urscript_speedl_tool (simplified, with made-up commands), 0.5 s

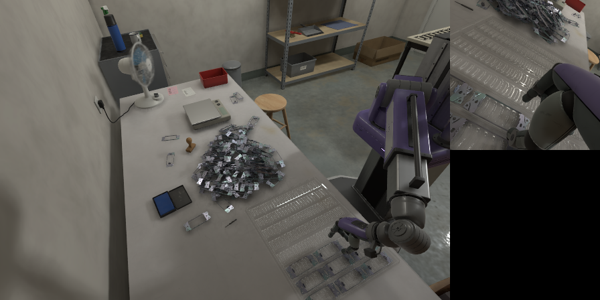R 312 778 352, -21 98 -8, -41 -1 91, 23, tips 15 17 122, 15 77 123, 7 33 78, -8 30 72, -18 31 63. Base. Camera 819, -6 68 73, 100 9 0

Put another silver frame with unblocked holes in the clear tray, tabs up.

speedl(in_tool([0.100, 0.141, -0.035, 0.05, -0.12, 0.21]), a=5)
rq_move(189)
set_thumb([0.000, 0.006, 0.000])
set_index([0.000, -0.003, 0.000])
set_middle([-0.002, 0.003, 0.012])
set_ring([0.000, 0.000, 0.008])
set_little([0.000, 0.001, 0.011])
set_base([0.000, 0.000, 0.000])
